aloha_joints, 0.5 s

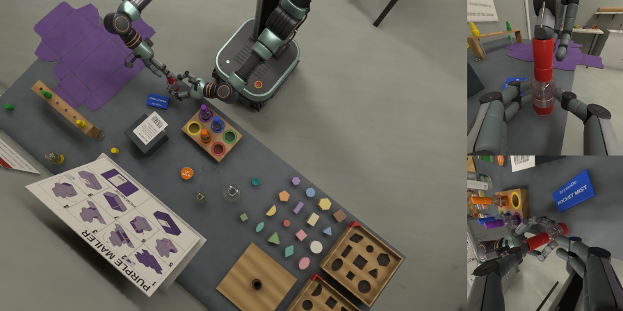R joints 35 -3 60 37 -94 94, 596 -59 120, -1 63 -77, 2 -77 -63, 43, tips 0 -35 146, 12 25 146, -12 25 147. L joints 23 -5 48 73 -61 -14, 590 -23 55, 34 -89 -32, -94 -35 -3, 31, tips 0 21 143, 12 -27 147, -12 -26 147. Torso joints 844. Base. Camera 838 471 1303, -13 -10 -99, -62 78 0
[0.403, -0.096, 0.835, 1.278, -1.071, -0.241, 0.24, 0.000, 0.021, 0.143, 0.012, -0.027, 0.147, -0.012, -0.026, 0.147, 0.618, -0.061, 1.053, 0.640, -1.638, 1.635, 0.34, 0.000, -0.035, 0.146, 0.012, 0.025, 0.146, -0.012, 0.025, 0.147, 0.844, 0.000, 0.000, 0.000]

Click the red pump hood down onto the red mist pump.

[0.416, -0.096, 0.814, 1.283, -1.070, -0.249, 0.12, 0.000, -0.006, 0.131, 0.012, -0.001, 0.137, -0.012, 0.000, 0.137, 0.631, -0.060, 0.967, 0.615, -1.587, 1.603, 0.24, 0.000, -0.014, 0.144, 0.012, 0.025, 0.146, -0.012, 0.025, 0.147, 0.842, 0.000, 0.000, 0.000]
